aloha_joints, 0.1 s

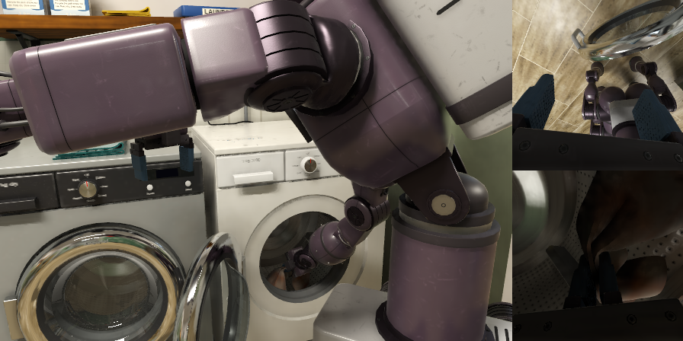R joints 32 12 34 48 -18 2 117, 543 -523 344, 68 -41 -61, -54 28 -79, 8. L joints 99 59 -62 131 -98 96 -107, 551 94 871, 0 1 -100, -34 -94 -1, 94. Torso joints 92. Camera 19 667 1056, 47 -85 -25, -88 -48 -3
[1.725, 1.029, -1.080, 2.285, -1.704, 1.678, -1.864, 1.00, 0.559, 0.203, 0.590, 0.834, -0.319, 0.041, 2.043, 0.09, 0.092]

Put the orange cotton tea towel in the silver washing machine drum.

[1.725, 1.030, -1.080, 2.285, -1.703, 1.678, -1.863, 1.00, 0.574, 0.214, 0.589, 0.803, -0.316, 0.041, 2.042, 0.05, 0.092]
